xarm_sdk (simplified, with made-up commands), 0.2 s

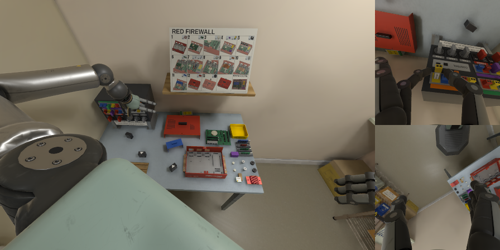R 384 -270 1329, 0 0 -100, 0 100 0, 126, tips 0 -75 145, 23 74 147, 0 74 147, -23 74 147. L 436 599 1116, 38 24 -89, -59 81 -3, 25, tips 0 22 145, 23 -99 133, 0 -20 147, -23 -100 132. Base. Camera 118 45 1657, 53 36 -76, 56 -83 0
right.set_servo_cartesian([384.0, -270.4, 1329.1, -180.0, -0.3, 180.0])
right.set_gripper_position(850)
right.move_thumb(0.0, -75.3, 145.1)
right.move_index(23.0, 73.6, 146.7)
right.move_middle(0.0, 73.6, 146.7)
right.move_ring(-23.0, 73.6, 146.7)
left.set_servo_cartesian([435.6, 599.4, 1115.7, -178.0, 26.7, -143.0])
left.set_gripper_position(167)
left.move_thumb(0.0, 22.0, 144.9)
left.move_index(23.0, -98.7, 132.7)
left.move_middle(0.0, -20.4, 147.0)
left.move_ring(-23.0, -99.6, 131.9)
base.move(0.0, 0.0, 0.0)

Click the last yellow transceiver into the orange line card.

right.set_servo_cartesian([383.8, -270.4, 1329.1, -180.0, -0.2, 180.0])
left.set_servo_cartesian([424.2, 591.6, 1115.6, -177.9, 29.6, -146.9])
left.move_thumb(0.0, 22.8, 144.8)
left.move_index(23.0, -101.9, 129.3)
left.move_middle(0.0, -20.4, 146.2)
left.move_ring(-23.0, -102.4, 129.5)
